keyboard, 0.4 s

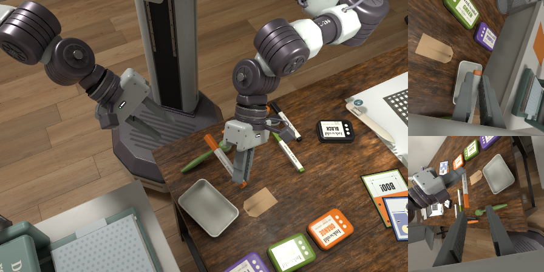R -76 599 390, 71 68 -18, -68 58 -45, 34. L 79 675 306, -11 75 -65, -63 -56 -54, 13. Camera 1553, 0 85 53, 100 0 0

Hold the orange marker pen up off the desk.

R> d12 f11 s18 i3 e3 l2 L> a35 r5 s17 k3 q6 j11 x13
